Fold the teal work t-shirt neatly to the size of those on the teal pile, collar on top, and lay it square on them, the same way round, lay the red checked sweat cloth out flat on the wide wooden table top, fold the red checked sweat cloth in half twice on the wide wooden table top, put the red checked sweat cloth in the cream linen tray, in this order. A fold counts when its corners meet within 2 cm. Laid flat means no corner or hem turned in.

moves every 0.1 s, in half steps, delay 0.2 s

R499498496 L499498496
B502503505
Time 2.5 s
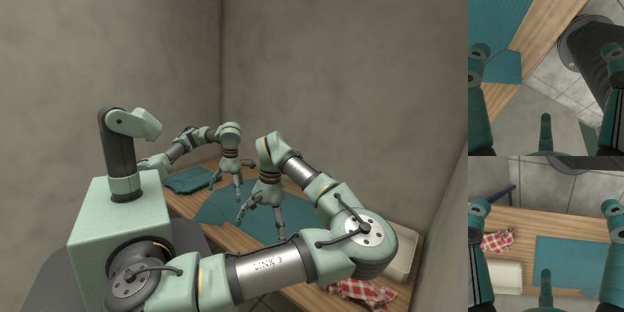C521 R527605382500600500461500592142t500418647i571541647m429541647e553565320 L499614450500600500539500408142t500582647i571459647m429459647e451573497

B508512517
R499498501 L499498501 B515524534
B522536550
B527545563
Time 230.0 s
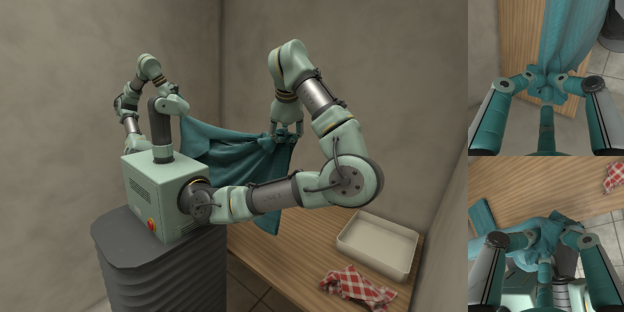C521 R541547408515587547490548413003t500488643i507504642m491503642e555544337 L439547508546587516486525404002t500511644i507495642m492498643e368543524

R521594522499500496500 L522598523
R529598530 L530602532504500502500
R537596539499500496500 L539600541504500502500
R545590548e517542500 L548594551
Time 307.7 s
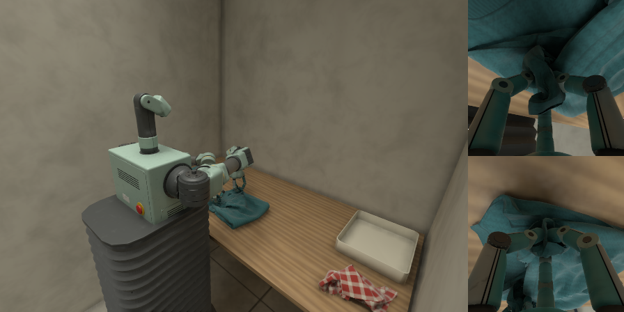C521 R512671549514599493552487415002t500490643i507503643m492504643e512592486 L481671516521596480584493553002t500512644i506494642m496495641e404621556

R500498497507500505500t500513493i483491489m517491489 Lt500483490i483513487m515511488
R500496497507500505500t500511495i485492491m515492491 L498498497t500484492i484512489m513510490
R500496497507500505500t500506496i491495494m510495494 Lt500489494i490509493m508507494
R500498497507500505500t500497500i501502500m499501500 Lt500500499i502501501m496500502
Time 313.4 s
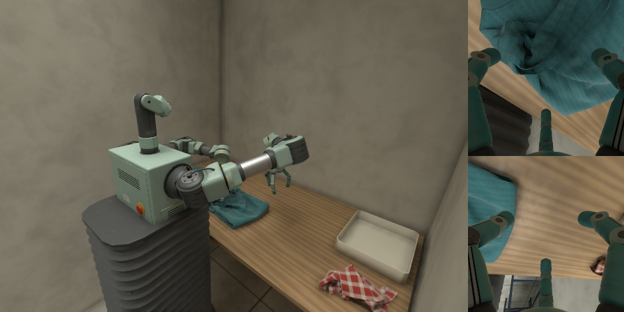C521 R560635494517598494557485419092t500446647i547527646m454527646e555562429 L489657513500600500585500552125t500571646i561465647m439465647e431601552

R545490393488486491500i502501500m498501500 L549514504502524499500t500502500
R540490399491486492500t500499500 L547516508500524497500t500504500i504498500m496498500
R536490410492488493500t500499500i501501500 L546518512499524498500t500502500i502499500m498499500
R529492424492490493500t500499500m499501500 L541516513499522498500t500504500i503498500m497498500
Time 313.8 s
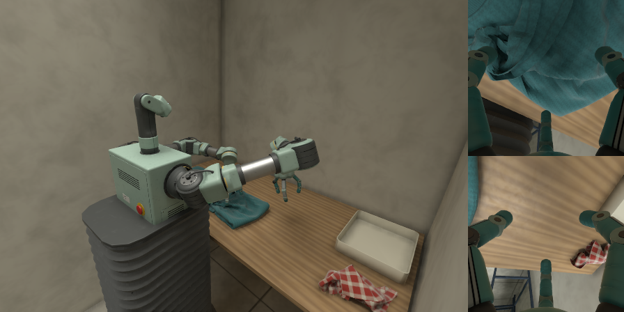C521 R569634476522597490563478425095t500444647i548528646m452528647e557560413 L498659512499600500592500539134t500575646i565463647m435463647e438601547

R525492435493492495500t500498500i502501500m498501500e502508450 L537516514500520500500
R519494450493494495500e503514459 L527512512502516499500t500504500i503498500m497498500
R513494462496494498500e504518469 L519510511502512499500
R505494478 L508508507
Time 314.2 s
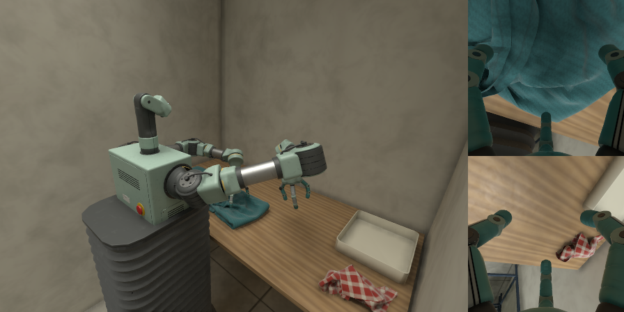C521 R575633462526596488567473431098t500443647i549529646m451529647e557560400 L506663514500600500596501527142t500579646i569460646m431460647e442601544

R501496489 L502514503
R498496497499500498500 L498522501
L497530500
L497538500e503534490
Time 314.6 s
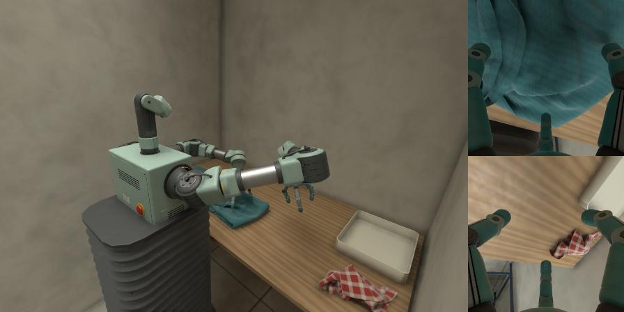C521 R577633457527595487568471433100t500442647i550529646m450529647e558562395 L509665515500600500598500521142t500582646i571459646m429459646e444601543

L497542500e500538490
L497542500
L497538500
L496532498
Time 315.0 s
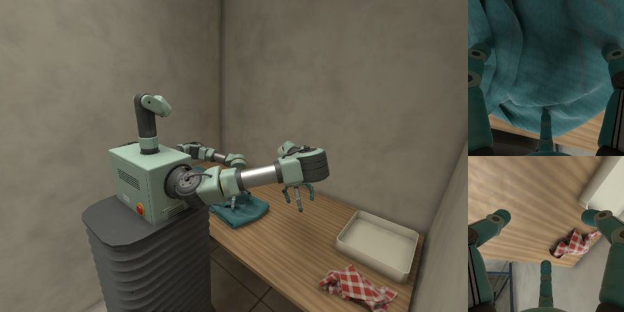C521 R577633457528595487568470433100t500442647i550529646m450529647e558562396 L509671515500600500598500522142t500582646i571459646m429459647e444606542

L497522500
L497512500
L497506500
hold
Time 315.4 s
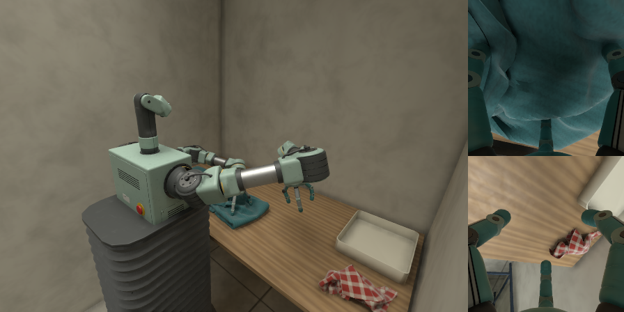C521 R577633457528595487568470433100t500442647i550529646m450529647e558562396 L509677515500600500598500522142t500582646i571459646m429459646e443610541

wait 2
Lt500500501
R497496502
R495496504 Lm501500501
Li499500501
hold
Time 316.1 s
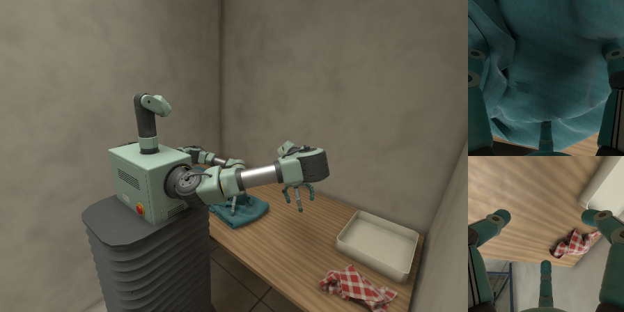C521 R577633457528595487568470433100t500442647i550529646m450529647e558562396 L509678516500600500598500522142t500582647i571459646m429459646e444610541

hold
Li499501501
hold
Lt500500499
Li498501501
L496502498500498500500m502501500
L496502498500494500500
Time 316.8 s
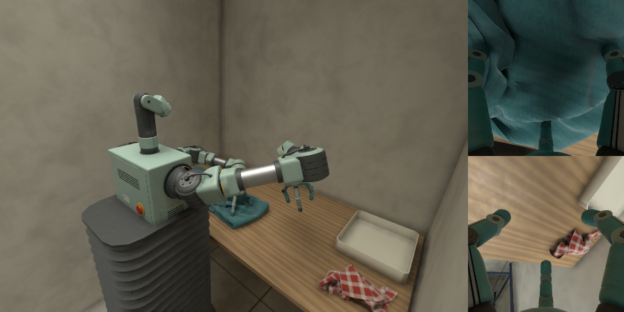C521 R577633457528595487568470433100t500442647i550529646m450529647e558562396 L509677516500600500598500522142t500582647i572458647m429459647e444610541

L495502497502488499500i498502500
L493502498502482499500i498501500
L492502496502476499500
L492502496500470500500m500502501
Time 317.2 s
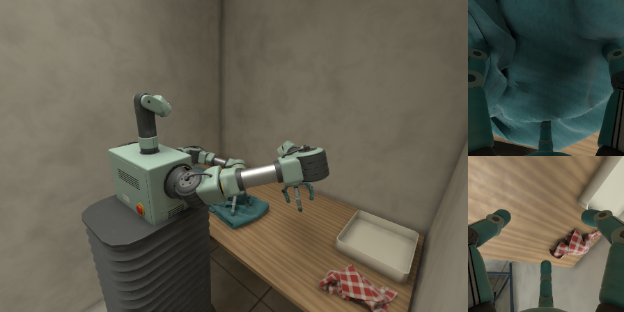C521 R577633457528595487568470433100t500442647i550529646m450529647e558562396 L509678515499600500597501524142t500582646i572460647m430458646e444611540

L492502496500464500500
L491502495500460500500m500503501
L489502493502456499500i498498500
L488502491502456499500t500499501i498498501m500504502
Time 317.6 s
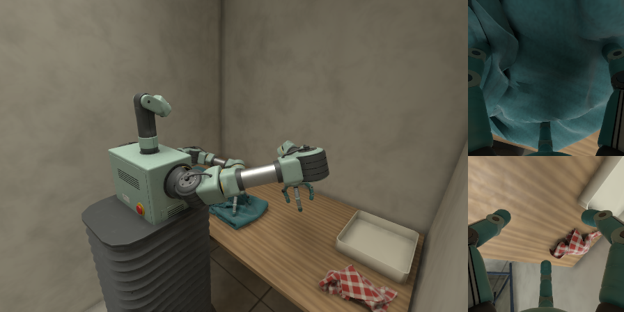C521 R577633457528595487568470433100t500442647i550529646m450529647e558562396 L508678515499600500592501538142t500582646i571460646m429457646e443612541

L487502493502456499500
L487502493500456500500
L487502493500454500500m501504501
L485502491500454500500i498499500m501505500
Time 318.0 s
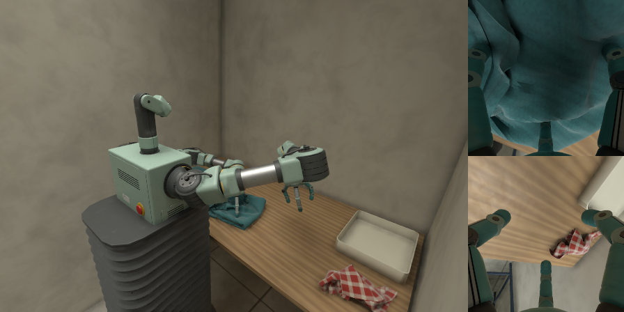C521 R577633457528595487568470433100t500442647i550529646m450529647e558562396 L507678514500600500581500559142t500582647i571459647m428458647e442614541

L484502490502454499500e496510501
L484502490503456500500m501504500e496506501
L481502489503456500500t500499500i499499500e496508501
L481502489501456502500e496506501
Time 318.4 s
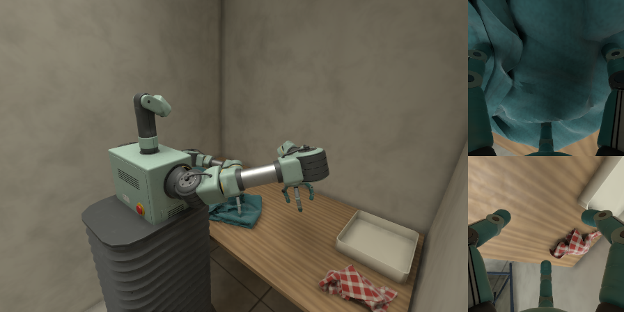C521 R577633457528595487568471433100t500442647i550529646m450529647e558562396 L505678513500600499563501577142t500582647i570459647m429460647e440616541

L480502488500454500500i500499500e492504503
L480502488500454500500m501502501e497500502
L479502486501454502500e496506501
L478502485501456502500e497506500
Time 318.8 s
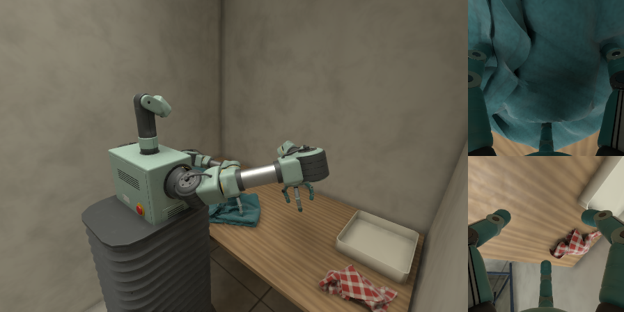C521 R577633457528595487568470433100t500442647i550529646m450529647e558562396 L503678511500600500543500590142t500582647i570459647m429460646e439617542

L478502485501456502500e496504501
L476500486501456502500i499500500m502502502e494504502
L475502484501454502500i500501500e493510501
L474502483501454502500e493510501
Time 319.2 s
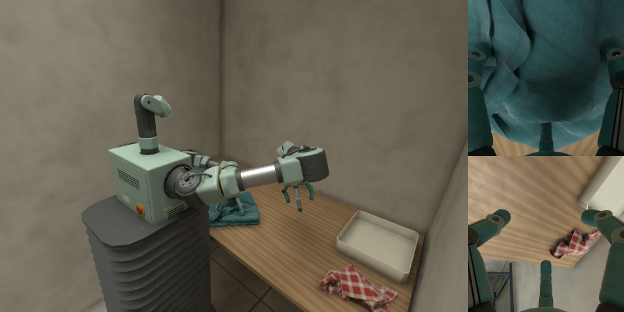C521 R577633457528595487568470433100t500442647i550529646m450529647e558562396 L500678508500600500519500598142t500582646i571458647m428459646e438617543

L475502484500458500500i501500500m503503502e495500504
L476502486500462503500i500499500m504503502
L477502487500466503500
L480502488500470503500i500498500
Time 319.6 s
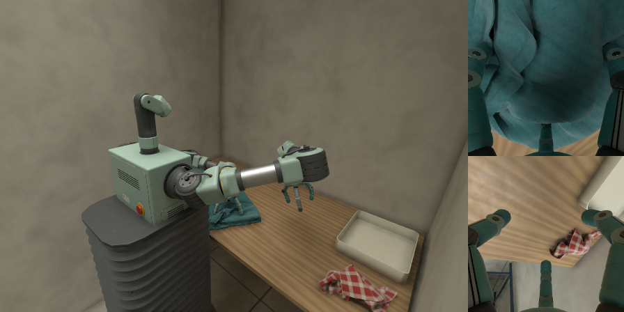C521 R577633457528595487568470433100t500442647i550529646m450529647e558562396 L497678506501600500495500600142t500582647i571460647m427458646e436618543

L481502489501476502500m505504502
L485502491501482502500e502500499
L488502494501488502500
hold
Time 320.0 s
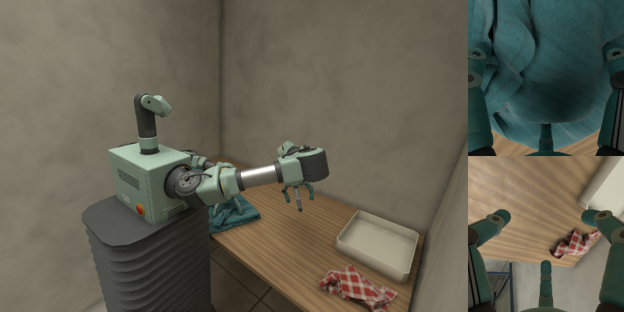C521 R577633457528595487568471433100t500442647i550529646m450529647e558562396 L494678504501600500478500597142t500582647i571459647m428458646e435619544

hold
Lm505503502
Lt500500501
Lt500500501
L494502499500496503500t500501500
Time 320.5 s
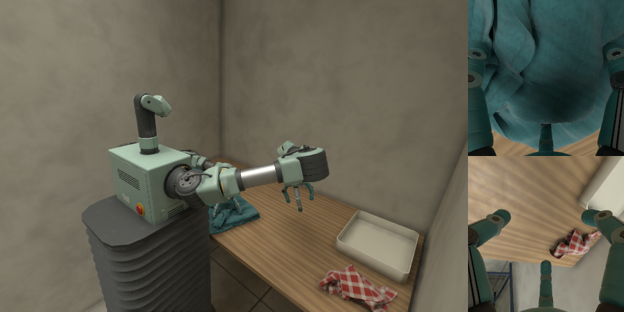C521 R577633457528595487568470433100t500442647i550529646m450529647e558562396 L493678503501600500473500596142t500582647i571459647m429459647e435618544

L494502499500490503500t500500499
L493502498500484503500
L493502498500480503500
L493502498500478500500i500500499e502500499
L494502499501476502500
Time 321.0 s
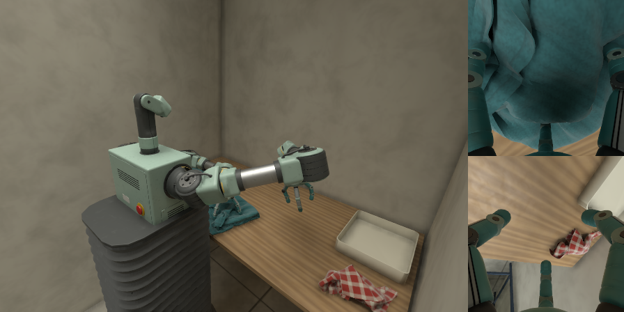C521 R577633457528595487568470433100t500442647i550529646m450529647e558562396 L493678503500600500468500595142t500582646i571459647m430458647e435618544

L494502499501480502500m503505502e503494500
L494502499500486503500
Lt500499501i499500501
Lm502505501
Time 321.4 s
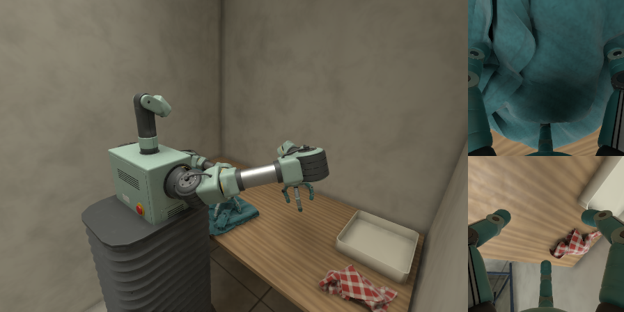C521 R577633457528595487568470433100t500442647i550529646m450529647e558562396 L493678503501600500458500591142t500582646i572459646m430458647e435618544

L496502501m501505501
hold
Li499499500
Lm501504501
B499500500
B497500500
Li499499501m501503501 B496501500
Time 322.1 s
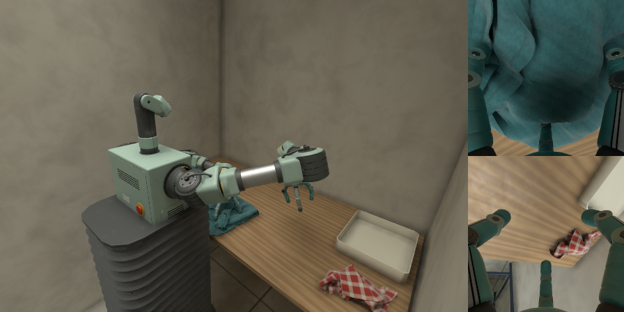C521 R577633457528595487568470433100t500442647i550529646m450529647e558562396 L493678503501600500456500590142t500582647i571459646m430460647e435618544

Lm501503501 B495501500
B493501500
B492500500
Lm504501502 B491501500
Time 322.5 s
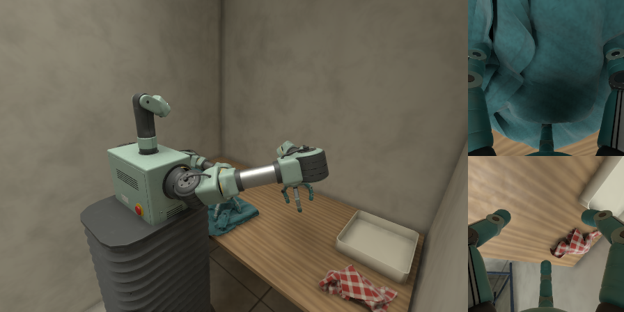C521 R576633456528595487568471433100t500442647i550529646m450529647e557562395 L492678502501600500456500590142t500582647i571458647m428461646e434618543

Li501501499 B491501500
Lm505500502 B490501500
Lm506500502 B490501500
Lt500500499m506499502 B489501500
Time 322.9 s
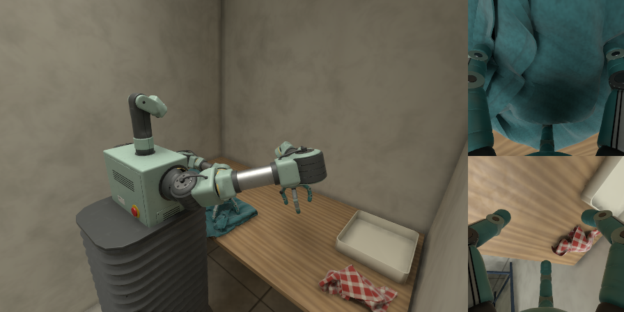C521 R573633454528595487568471433100t500442647i550529646m450529647e554562393 L489678500500600500456500590142t500582647i570458647m426461646e432618541

Lm506499502 B489501499
Li501500500m506500502 B488501499
Lt500499501 B488501500
Lm507500502 B489501500
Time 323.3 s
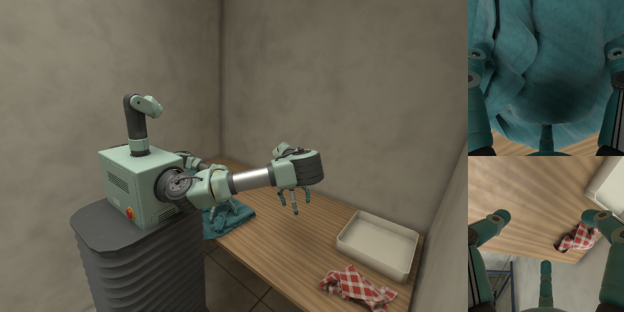C521 R570633451528595486568470433100t500442647i550529646m450529647e551562390 L486678497501600500456500590142t500583646i571459646m427459646e429618538

B490501500
B490501500
B490501500
B491501500
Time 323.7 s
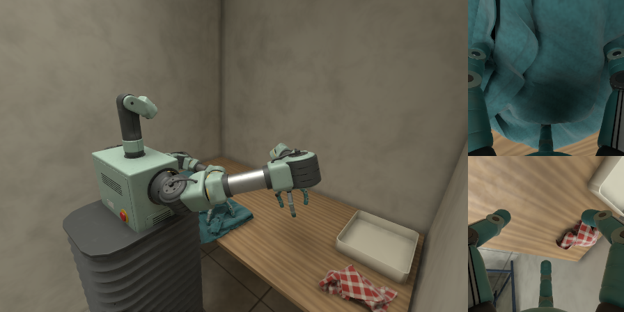C521 R567633447528595487568471433100t500442647i550529646m450529647e548562386 L483678493501600500456500590142t500583646i571459646m429459647e426618534

B492501499
Lt500498501 B493500500
Lm505502503 B495500500
B496500500
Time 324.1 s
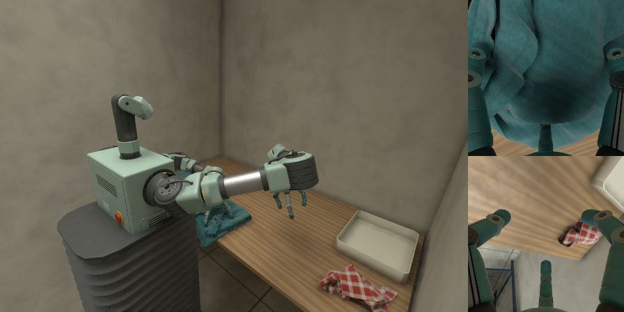C521 R564633445528595487568470433100t500442647i550529646m450529647e545562384 L481678491501600500456500590142t500582646i571459646m429458646e423618532

Lt500499500i499500500m505502502 B497501500
hold
hold
hold
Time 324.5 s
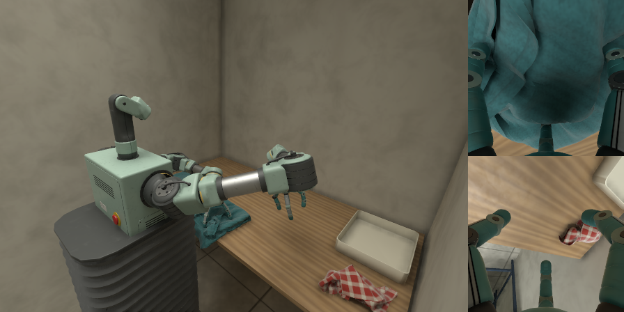C521 R563633443528595486568471433100t500442647i550529646m450529647e544562382 L479678489501600500456500590142t500582647i571459647m428459647e422618530

hold
hold
hold
L497498500500500500500i500501500
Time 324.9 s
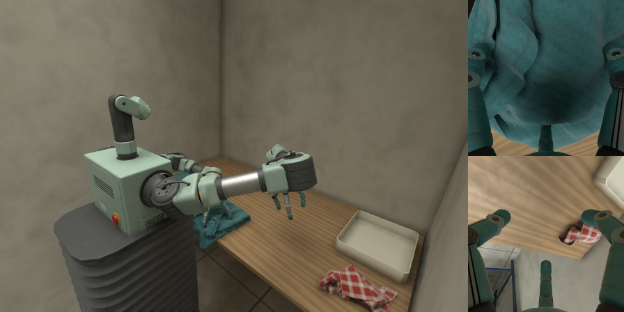C521 R563633443528595486568470433100t500442647i550529646m450529647e544562382 L479678489501600500456500590142t500582647i571459646m429459647e422618530

hold
Lm505502502
hold
L496496498t500499501
L496488498i500500501
L496476498
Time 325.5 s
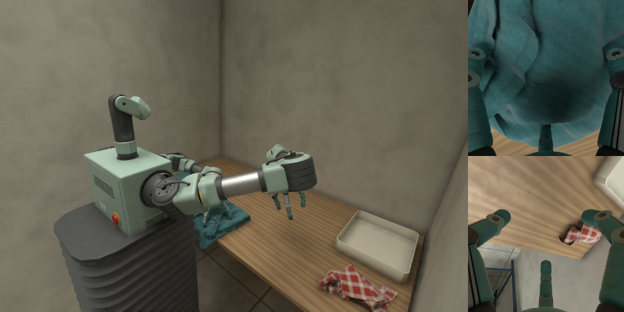C521 R563633443528595487568470433100t500442647i550529646m450529647e544562382 L479677489501600500456500590142t500582647i571459646m430459647e422618531

L497462500
R497496502 L497450500t500501500i499500500m500501500
R496496511 L497444500t500501499m497499498
R495496522499498498500t500499500 L497442500t500501499m496498498
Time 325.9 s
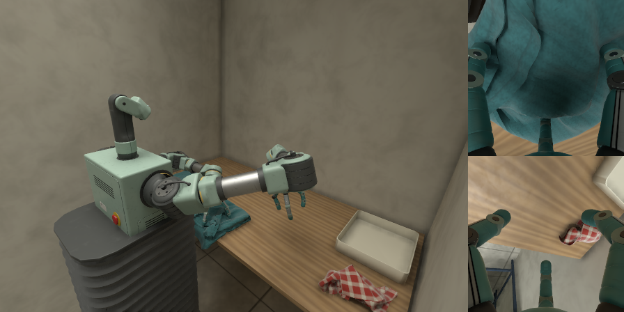C521 R563633444528595486568470433100t500442647i550529646m450529647e544562382 L479674489501600500456500590142t500581648i571459647m433460648e422616531

R490498536496498498500 L497440500
R489498550495496497500i501501500m499501500 L497444500
R484498564493496495500 L497452500m499500500
R480498572493496495500t500499500m499501500 L497464500t500498501i499501501m501501501
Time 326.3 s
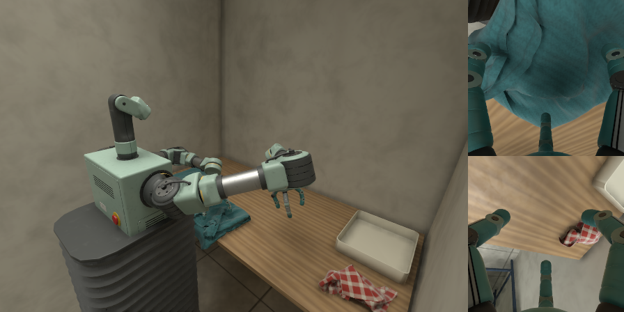C521 R563633447528595486568469434101t500441647i550529646m450529647e544561386 L479664489501600500456500590142t500582647i571459647m430459647e423610532

R476498575493496495500i501500500 L499470496498496497500t500494502i494504503m507504503
R473500575493496495500t500499500m499500500 L503472490493492495500t500496500i497502500m503502500
R470500575493496495500i501500500 L505466483490488490500t500494502i491505503m509505503
R468500572493496495500t500499500 L510458477486484488500t500503499i503498498m497498498
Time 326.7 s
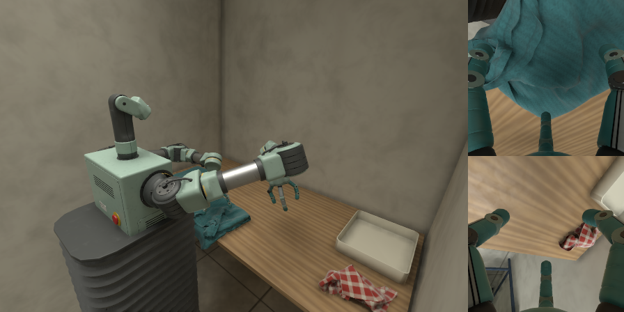C521 R560633459531593482569465437103t500440647i551530647m449530647e543559400 L479658489501600500455501589140t500578648i568461648m433461648e424605533

R463502570492494493500m499501500 L515452470483480485500t500499500i500499500m500500499
R461502567492494493500i501501500 L520450464482478484500t500491501i489506502m511506502
R457504565491494495500 L523452459481478482500t500497499i499501499m501501499
R454504562492496496500t500499500i501501500m499501500 L525456455481478482500t500498498m500500498
